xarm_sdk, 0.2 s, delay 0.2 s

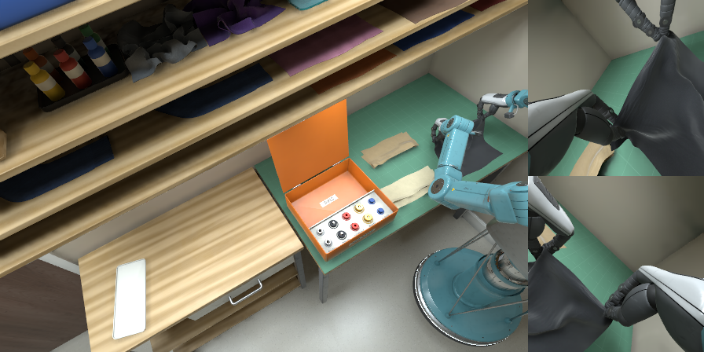R 563 -142 126, 7 2 -100, 97 21 7, 0, tips 14 36 124, 22 45 124, 6 47 125. L 552 37 69, 2 0 -100, -96 27 -2, 0, tips 15 -43 124, 23 -49 125, 2 -46 125. Base. Camera -128 823 1178, 56 0 -83, -24 -96 -16
right.set_servo_cartesian([562.7, -142.3, 125.5, 175.8, -0.1, 102.3])
right.set_gripper_position(0)
right.move_thumb(14.4, 36.5, 124.3)
right.move_index(21.7, 44.8, 123.7)
right.move_middle(5.8, 47.2, 125.1)
left.set_servo_cartesian([551.6, 37.5, 68.6, -179.0, 0.2, -105.4])
left.set_gripper_position(0)
left.move_thumb(15.0, -42.7, 124.1)
left.move_index(23.5, -49.1, 125.4)
left.move_middle(2.4, -46.2, 125.3)
base.move(0.0, 0.0, 0.0)

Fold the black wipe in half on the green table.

right.set_servo_cartesian([546.9, -140.7, 124.6, 174.1, -0.1, 102.3])
right.move_thumb(17.3, 60.0, 114.9)
right.move_index(18.7, 32.5, 117.2)
right.move_middle(5.0, 39.9, 121.3)
left.set_servo_cartesian([529.8, 44.4, 96.0, -176.5, 0.1, -93.8])
left.move_thumb(17.8, -65.6, 113.9)
left.move_index(18.9, -33.7, 118.5)
left.move_middle(4.9, -39.1, 121.2)
base.move(0.2, 0.2, 0.0)
